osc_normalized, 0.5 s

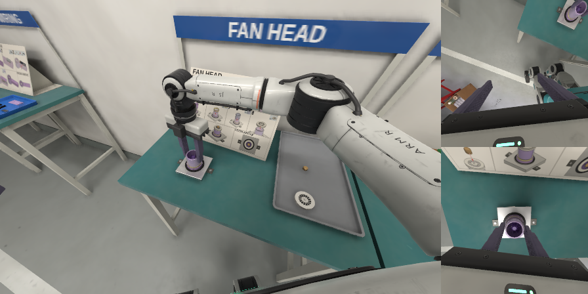R 525 23 866, 0 0 -100, -64 -77 0, 53. L 303 356 1085, 0 0 -100, 0 -100 0, 128. Base. Head -10 45. Camera 150 -14 1272, 70 -12 -71, -17 -99 0

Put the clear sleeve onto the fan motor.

[0.000, 0.000, 0.000, 0.000, 0.000, 0.000, -0.05, 0.000, 0.000, 0.000, 0.000, 0.000, 0.000, -1.00, 0.000, 0.000, 0.000, 0.000, 0.000]
